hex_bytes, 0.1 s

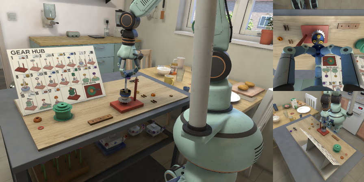R -28 284 856, -1 100 0, -98 -1 -17, 15, tips 0 -17 131, 13 7 132, -13 7 131. Base. Camera 466, 3 39 92, 100 -8 0

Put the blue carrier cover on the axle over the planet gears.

800800825800800800FFE800800800800800800800800800800800800
